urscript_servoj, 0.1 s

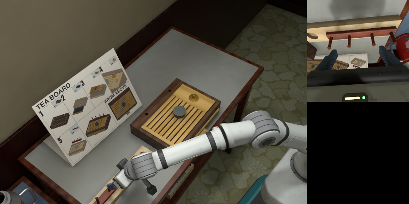R joints -59 49 53 -29 61 63, 539 609 120, 53 5 -85, -10 99 -1, 102. Torso joints 329. Base. Camera 39 957 1224, 45 -47 -76, -73 -68 -1
servoj([-1.0269, 0.8631, 0.9175, -0.5074, 1.0673, 1.1073])
rq_move(18)
set_torso([0.329])
set_base([0.000, 0.000, 0.0000])

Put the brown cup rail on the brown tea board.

servoj([-1.0343, 0.8895, 0.8704, -0.5061, 1.0832, 1.1051])
